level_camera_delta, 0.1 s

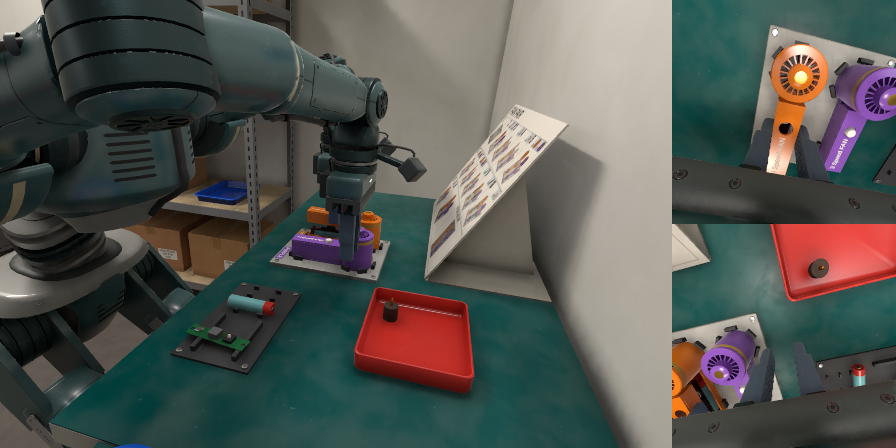R 29 241 506, 0 100 -1, -27 -1 -96, 23. L 11 249 666, 0 100 1, -27 1 -96, 25. Base. Camera 1114, 1 37 93, 100 -4 0

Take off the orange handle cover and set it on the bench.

R500500500 L499493500500500500491 B500500500
